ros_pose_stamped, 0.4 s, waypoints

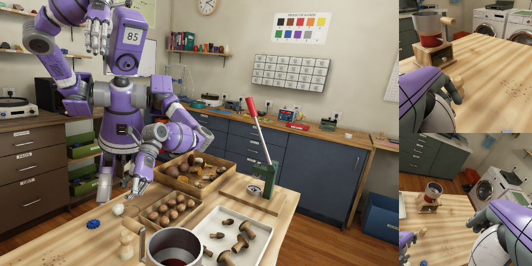R 478 -21 503, 0 0 -100, 100 0 0, 96, tips 15 -12 123, 21 106 124, 4 106 125, -13 107 122. L 608 49 96, 12 -52 -84, -98 -21 -1, 29, tips 16 -16 107, 16 -78 108, 6 -44 74, -10 -40 66. Camera 1261 91 494, -93 25 -28, 23 97 10
right_pose: {position: {x: 0.4779, y: -0.0213, z: 0.5027}, orientation: {x: 0.707, y: 0.707, z: 0.000, w: 0.000}}
right_gripper: {position: 0.0960}
right_thumb: {thumb_x: 0.0149, thumb_y: -0.0120, thumb_z: 0.1231}
right_index: {index_x: 0.0211, index_y: 0.1056, index_z: 0.1242}
right_middle: {middle_x: 0.0039, middle_y: 0.1063, middle_z: 0.1253}
right_ring: {ring_x: -0.0126, ring_y: 0.1067, ring_z: 0.1216}
left_pose: {position: {x: 0.6078, y: 0.0488, z: 0.0956}, orientation: {x: 0.747, y: -0.603, z: 0.219, w: 0.173}}
left_gripper: {position: 0.0294}
left_thumb: {thumb_x: 0.0161, thumb_y: -0.0162, thumb_z: 0.1071}
left_index: {index_x: 0.0161, index_y: -0.0777, index_z: 0.1079}
left_middle: {middle_x: 0.0060, middle_y: -0.0436, middle_z: 0.0739}
left_ring: {ring_x: -0.0101, ring_y: -0.0403, ring_z: 0.0659}

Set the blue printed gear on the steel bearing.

right_pose: {position: {x: 0.4781, y: -0.0214, z: 0.5024}, orientation: {x: 0.707, y: 0.707, z: 0.000, w: 0.000}}
left_pose: {position: {x: 0.6213, y: -0.0203, z: 0.0305}, orientation: {x: 0.637, y: -0.719, z: 0.185, w: 0.207}}
left_gripper: {position: 0.0292}
left_thumb: {thumb_x: 0.0157, thumb_y: -0.0165, thumb_z: 0.1073}
left_index: {index_x: 0.0160, index_y: -0.0778, index_z: 0.1079}
left_middle: {middle_x: 0.0060, middle_y: -0.0437, middle_z: 0.0733}
left_ring: {ring_x: -0.0101, ring_y: -0.0403, ring_z: 0.0653}
